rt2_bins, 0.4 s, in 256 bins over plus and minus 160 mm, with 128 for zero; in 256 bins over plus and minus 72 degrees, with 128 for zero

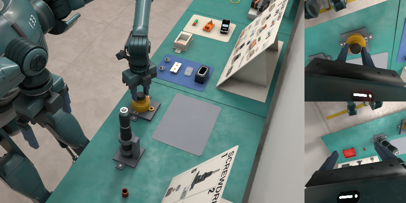R 323 -142 1088, 0 0 -100, 0 100 0, 110. L 358 229 873, 0 0 -100, 44 90 0, 38. Base. Camera 758 -466 1692, -31 61 -73, 89 46 1

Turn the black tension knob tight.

0 128 128 128 128 128 128 0 128 128 138 128 128 128 117 128 128 128
